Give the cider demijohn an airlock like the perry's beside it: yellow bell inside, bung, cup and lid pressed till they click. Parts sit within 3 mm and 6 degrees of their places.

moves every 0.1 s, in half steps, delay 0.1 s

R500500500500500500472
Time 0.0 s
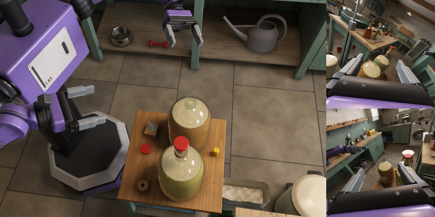C559 R452677363587529540540504409094e332688309 L517694430526514404410467471094e452694549

R510508492500502502500
R528522478498506506500
R548548460498512512500
R566576446496518518500
R572600440496522522500
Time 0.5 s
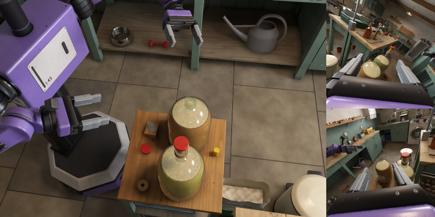C559 R458682358587534535536505407066e335687308 L516694430526514404410467471094e452694549

R572616440496522524500
R564626444496524524500
R556632448496524524500
R548638452494524524500
R540644456494524524500
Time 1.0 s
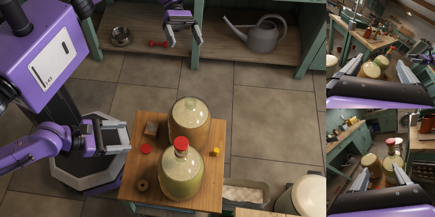C559 R471707347585549521520507402066e346685306 L517694430526514404410467471094e452694549

R530648460494524524500
R518650466496526524500
R508652472496526524500
R496652478496526524500e548526496
R486650484494524524500
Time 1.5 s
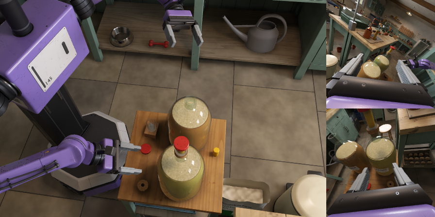C559 R475736340578562506503506400066e356686304 L517694430526514404410467471094e452694549

R478650488494524524500
R474650494494524524500
R474650498496524524500
R482638500496522522500
R494620500496518520500
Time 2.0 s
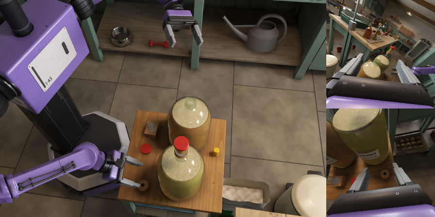C559 R471765339566574492486502401066e367693304 L517694430526514404410467471094e452694549

R502586498498514514500
R504550498498508508500
hold
hold
hold
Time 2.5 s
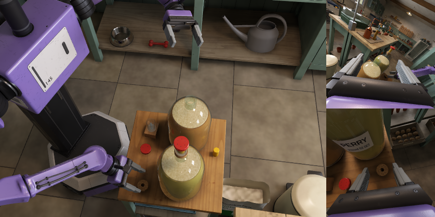C559 R471776338561578487480500402066e373696305 L517694430526514404410467471094e452694549

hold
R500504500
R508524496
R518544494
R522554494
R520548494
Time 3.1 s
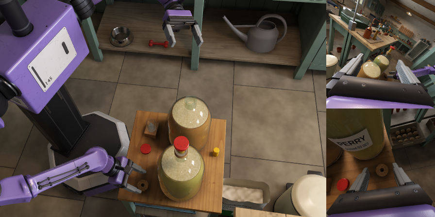C559 R472781338561578487480500402066e376698306 L516694430526514404410467471094e452694549

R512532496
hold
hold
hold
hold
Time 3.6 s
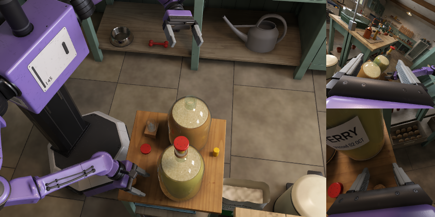C559 R474786337561578487480500402066e378700307 L517694430526514404410467471094e452694549

hold
R482498508
R464494516
R446496524
R440498528
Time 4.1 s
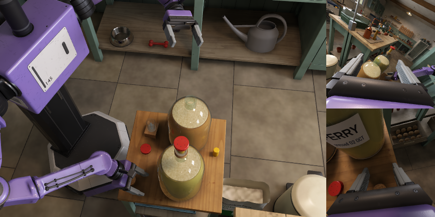C559 R471785339561578487480500402066e376700306 L517694430526514404410467471094e452694549

R448502524e464506492
R462504516e472512496
R478504510e484508498
hold
hold
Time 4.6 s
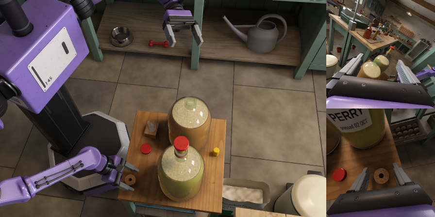C559 R463786342561578487480500402066e371702305 L517694430526514404410467471094e452694549

hold
hold
R496500500
R494502502
hold
hold
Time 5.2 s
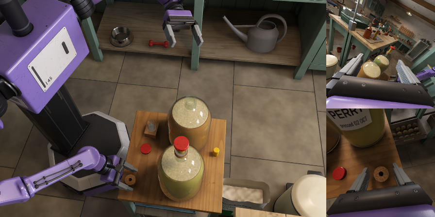C559 R462786343561578487480500402066e370702305 L517694430526514404410467471094e452694549

hold
hold
R500500500500500500460
R500498500500500500460
R500498500500500500460
R500500500500500500490
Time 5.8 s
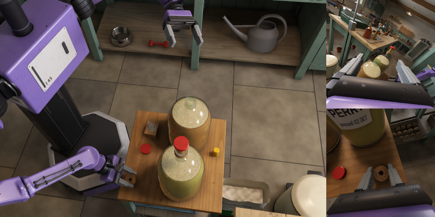C559 R462786343561578487480500402040e370702305 L517694430526514404410467471094e452694549

R500486500500500500490
R502462504500498500490
R512432514500496500500
R526406530500492500500
R540390550500490500500
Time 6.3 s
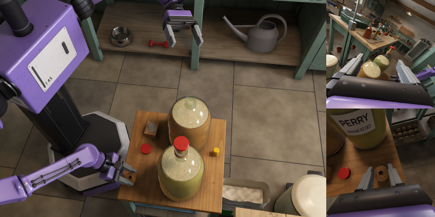C559 R464778344561578488482500402040e370698305 L516694430526514404410467471094e452694549

R552386564500488502500
R560386572500488500500
R562390576500488500500
R564392580500488500500
R566394582500486500500
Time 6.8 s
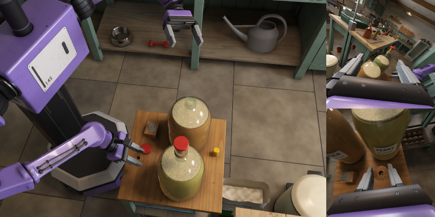C559 R475756358562578493489500401040e381687308 L517694430526514404410467471094e452694549

R568396584500486500500
R568396584502486500500
R568396584502486500500e570458546
R570398584502488500500e568460550
R572398582500488498500e568462556
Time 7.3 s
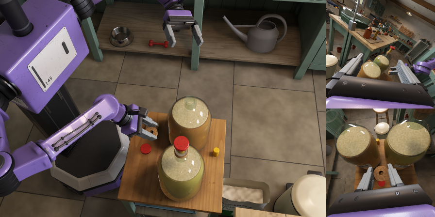C559 R489735374562579499499500400040e396678316 L517694430526514404410467471094e452694549

R572398580500488498500
R574398576500486498500
R572404568500488500500
R568414554500490500500
R560430538502492498500
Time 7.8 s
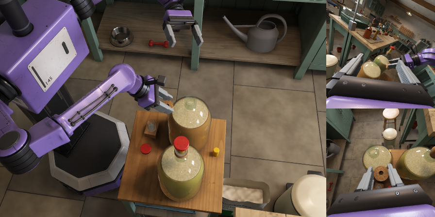C559 R503716388562579504507500400040e408671328 L517694430526514404410467471094e452694549

R546450522502494498500
hold
hold
hold
hold
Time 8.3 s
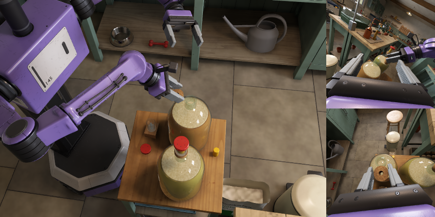C559 R509710391562578506509500400040e411669332 L517694430526514404410467471094e452694549

hold
R528500502
R552502506
R564506508
R560510508
R542514504
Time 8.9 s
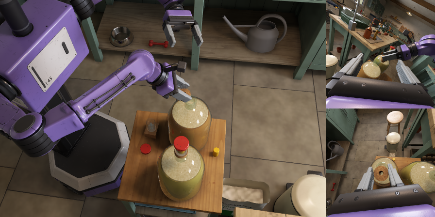C559 R518711392562578506509501400040e416671338 L517694430526514404410467471094e452694549

R524518502
R512522500
R504528500
R502530500
R500528500
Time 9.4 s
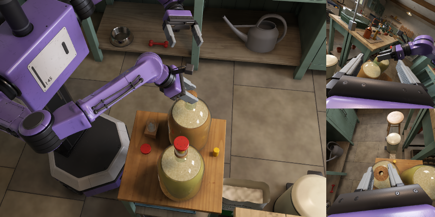C559 R521715392562578506509500400040e418673340 L517694430526514404410467471094e452694549

R500518500
hold
hold
hold
R500500500498500500511
hold
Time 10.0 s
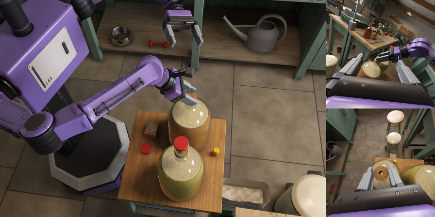C559 R521718392562578506509500400040e419674339 L517694430526514404410467471094e452694549

hold
hold
R498498500
R500486500
R500476500
R500476500
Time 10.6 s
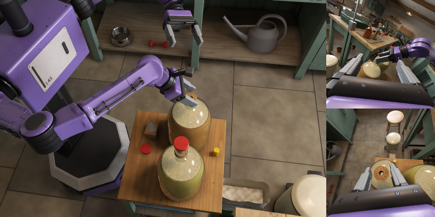C559 R521717392562578505509500400051e419674340 L517694430526514404410467471094e452694549

hold
R500494500
hold
hold
hold
R500500500500500500475
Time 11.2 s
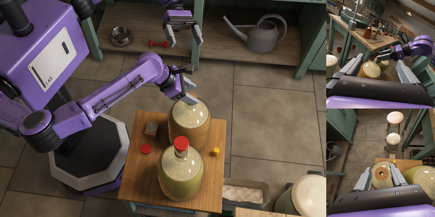C559 R521714392562578505509500400051e418673340 L517694430526514404410467471094e452694549

R498502500
R500506500
R500510500
R502518500
R504526500
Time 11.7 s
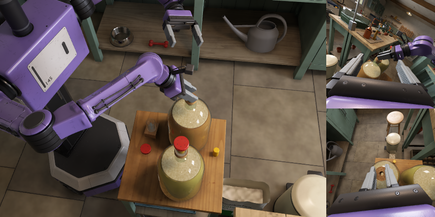C559 R521715392562578505509500400026e419673340 L517694430526514404410467471094e452694549

R506536500
R508544500
R508546500
hold
hold
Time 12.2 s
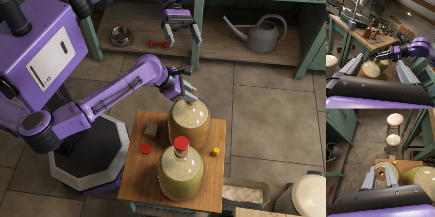C559 R521716392564576505509499400026e419674340 L515693430526514404410468471094e452694549

R510544500500500508500
hold
hold
hold
R504518500
R500496500
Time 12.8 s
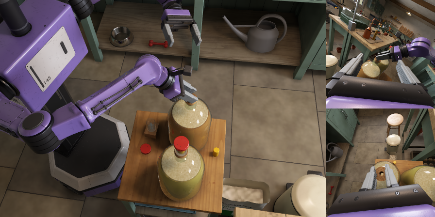C559 R521716392564576506509500400026e419674340 L515693430526514404410468471094e452694549

R500492500
R500490500
hold
hold
hold
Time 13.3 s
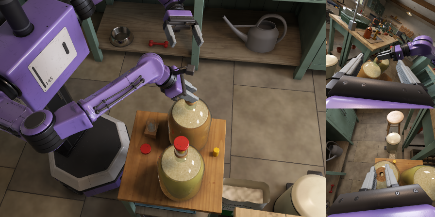C559 R521715392562578506509500400026e419673340 L517694430526514404410467471094e452694549

hold
R474498498500500500535
R446496496
R412514498
R392540501500498500500
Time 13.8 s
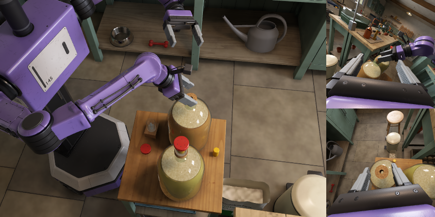C559 R517714392562578506509500400061e415671336 L517694430526514404410467471094e452694549

R384570507500496500500
R388592511
R394606515500496502500
R400614517500496502500
R408618517
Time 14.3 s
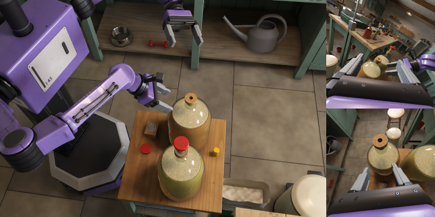C559 R495729393562578507511500401061e407675325 L517694430526514404410467471094e452694549

R416624518500496500500
R426630518500496500500
R438632518502496500500e504568490
R458622514502496502500e510570500
R478604510e510564502
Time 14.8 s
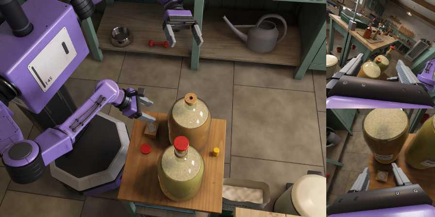C559 R480754397562578508513500401061e407686323 L517694430526514404410467471094e452694549

R492570506
R498538504500498500500
hold
hold
hold
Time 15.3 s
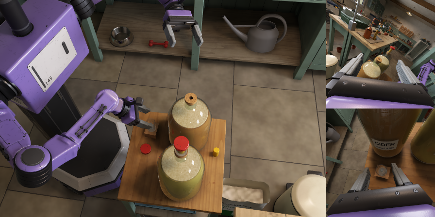C559 R479765398562578509515500401061e408692323 L517694430526514404410467471094e452694549

hold
R508526502
R516550504
R518564504
R518558502
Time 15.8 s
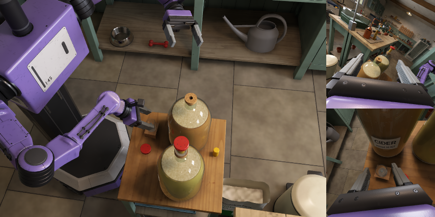C559 R481771398562578509515500401061e410696325 L517694430526514404410467471094e452694549

R510538502
R506520500
hold
hold
hold
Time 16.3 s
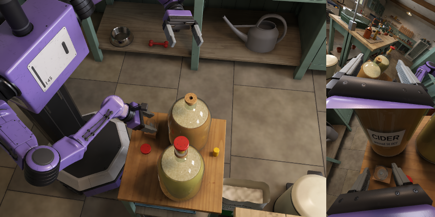C559 R482776399562578509515500401061e411699326 L517694430526514404410467471094e452694549

R500500500500500500460
R500498500500500500460
R500498500500500500460
R500498500500500500490
R500496500500500500490
R500478500500500500490
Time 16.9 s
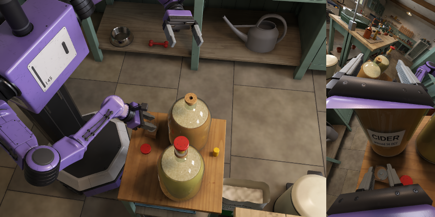C559 R482775399562578509515500401036e411699326 L517694430526514404410467471094e452694549

R500454500
R506422498
R512394498500502500500
R522372496
R530360496
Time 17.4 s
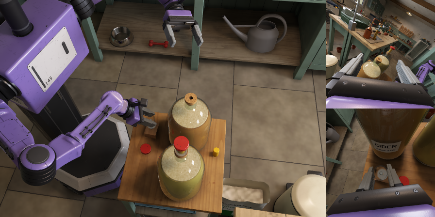C559 R483763398562578509514500401036e410690325 L517694430526514404410467471094e452694549

R538356494500502500500
R542354492500504500500
R548354492
R552354492500504500500
R558358492
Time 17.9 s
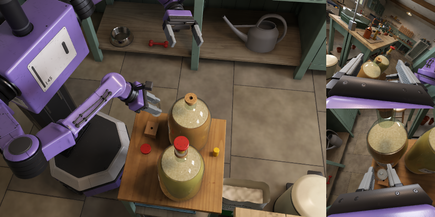C559 R491735397562578508512500401036e408675326 L517694430526514404410467471094e452694549

R562360490500502500500
R572366488500502500500
R580372488500504500500
R590390486
R596410485
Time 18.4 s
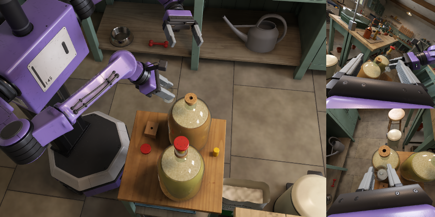C559 R505708394561579506510500401036e411666334 L517694430526514404410467471094e452694549

R590448486
R578476488500502498500
R550496492
R528502494
hold
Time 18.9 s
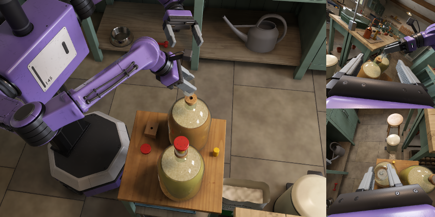C559 R520700392561579506509500400036e417666342 L517694430526514404410467471094e452694549

R502502498
hold
hold
hold
R500506500
R500512500
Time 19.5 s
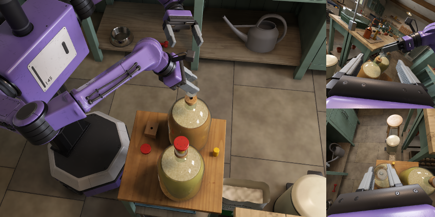C559 R521700392562578506509500400036e417666342 L517694430526514404410467471094e452694549

R500518500
R500520500
hold
hold
hold
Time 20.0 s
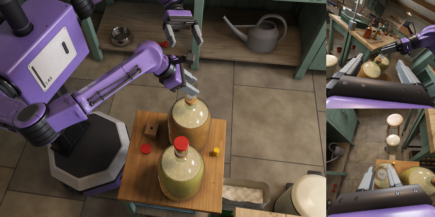C559 R521703392562578506509500400036e418667342 L517694430526514404410467471094e452694549

hold
R500518500
R500534500
R502546500
R504546500
R506542500
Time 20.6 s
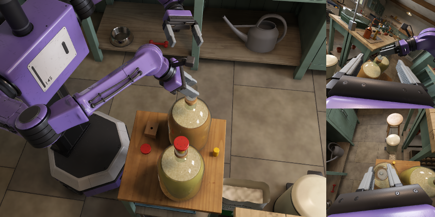C559 R521708392562578505509500400036e418669341 L517694430526514404410467471094e452694549

R506540500
R508542500
hold
hold
hold
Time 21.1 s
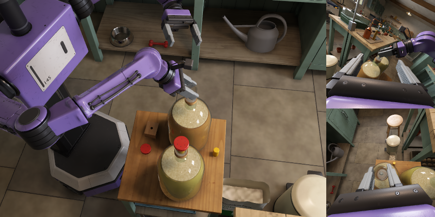C559 R521709392564577506509500400036e418670341 L515693430526514404410468471094e452693549

R504518500
R500500500
R500494500
hold
hold
hold
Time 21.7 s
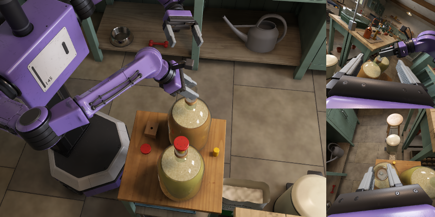C559 R521709392563578505509500400036e418670341 L517694430526514404410467471094e452694549

hold
hold
R500500500500500500500
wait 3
R500500500500500500522
hold
hold
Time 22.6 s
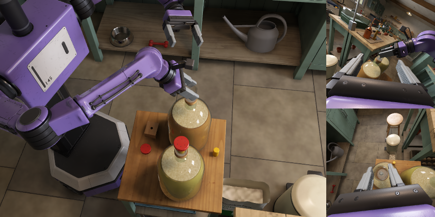C559 R521709392562578505509500400058e418670341 L517694430526514404410467471094e452694549

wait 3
R474494498500498500511 L508506496504504498500
R446492494500496502500 L516514490508510494500
R416512484500490502500 L528524484514516492500
R398542477500486502500 L534532478518520490500
R394576471500482502500 L542538474520522488500
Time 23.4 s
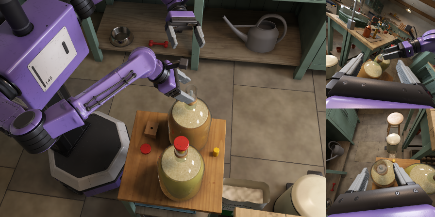C559 R513709391562578507512500401069e412669333 L519696429521517404408471475094e457692546

R398598469500480502500 L546540474522524486500
R406612469500478502500 L546540476522524486500
R412620468500478502500 L546540478522524486500
R416624470500476502500 L544540476522524488500
R418626470500476502500 L546540476522524488500
